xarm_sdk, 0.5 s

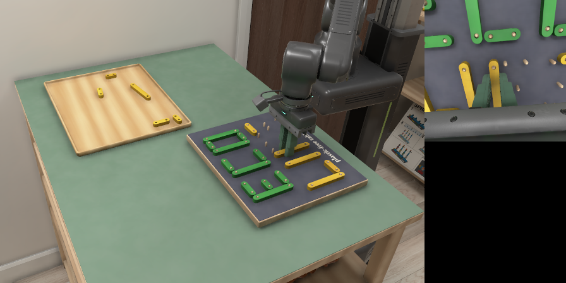R 433 343 35, 0 0 -100, 9 -100 0, 13. Base. Camera 932 1029 654, -33 -74 -59, -92 39 3
arm.set_servo_cartesian([433.2, 342.6, 34.7, -180.0, 0.0, 5.4])
arm.set_gripper_position(99)
base.move(0.0, 0.0, 0.0)

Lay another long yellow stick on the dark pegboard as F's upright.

arm.set_servo_cartesian([433.4, 342.6, 34.0, -180.0, 0.1, 5.4])
arm.set_gripper_position(184)
base.move(-0.1, 0.0, 0.0)
